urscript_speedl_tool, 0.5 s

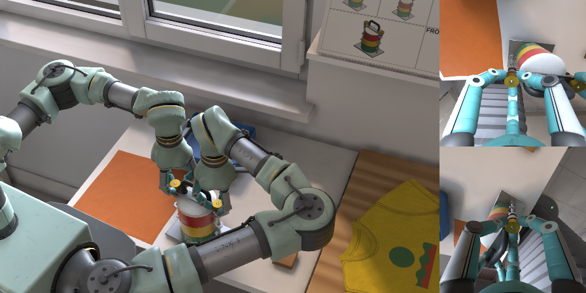R -48 1049 874, -1 100 -1, -54 -1 -84, 20, tips 0 -18 146, 16 9 146, -14 9 146. L -148 1048 940, 0 100 0, 100 0 6, 20, tips 0 16 146, 16 -11 147, -16 -9 146. Base. Camera 1205, -3 70 71, 100 4 0

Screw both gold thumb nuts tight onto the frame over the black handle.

speedl(in_tool([0.000, 0.000, 0.000, 0.00, 0.00, -0.81]), a=5) # right
rq_move(214) # right
set_thumb([0.000, -0.022, 0.008]) # right
set_index([0.027, 0.015, 0.012]) # right
set_middle([-0.023, 0.018, 0.012]) # right
speedl(in_tool([0.000, -0.001, 0.001, 0.02, 0.00, -0.82]), a=5) # left
rq_move(214) # left
set_thumb([0.000, 0.027, 0.012]) # left
set_index([0.038, -0.028, 0.020]) # left
set_middle([-0.037, -0.017, 0.017]) # left
set_base([0.000, 0.000, 0.000])
